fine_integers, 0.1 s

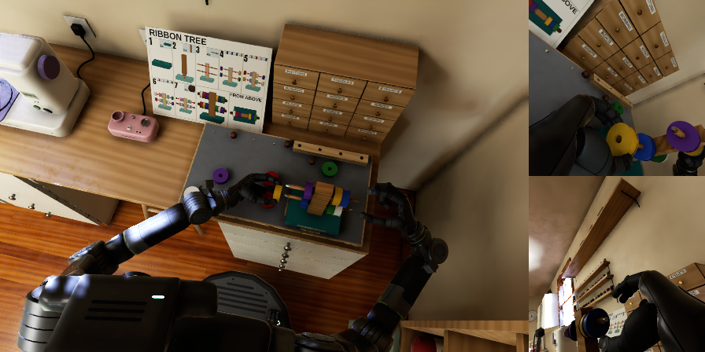R 400 -347 212, 7 100 0, 64 -4 77, 58, tips 15 10 124, 23 83 126, 6 83 125, -10 40 66, -21 39 60. L 415 -99 132, -8 -100 -4, -97 7 25, 42, tips 15 -18 124, 24 -75 126, 6 -74 125, -10 -43 56, -22 -41 51. Base. Camera 77 -132 1059, 38 7 -92, 18 -98 0
40008,-34716,21164,-7256,-18167,-18617,5838,1488,995,12437,2339,8345,12553,628,8322,12520,-986,3982,6599,-2148,3872,5964,41462,-9949,13203,12977,-10898,9494,4160,1509,-1783,12438,2360,-7487,12553,579,-7399,12536,-986,-4296,5567,-2163,-4140,5125,0,0,0

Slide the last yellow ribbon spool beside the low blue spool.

40001,-34730,21169,-7262,-18163,-18612,5863,1488,1013,12439,2333,8339,12556,614,8297,12525,-991,3978,6590,-2126,3866,5968,41499,-10236,13146,12910,-10864,9538,2716,1740,-4728,11651,2181,-5930,12242,626,-5955,12117,-1019,-4241,5574,-2122,-4139,5123,-7,19,7
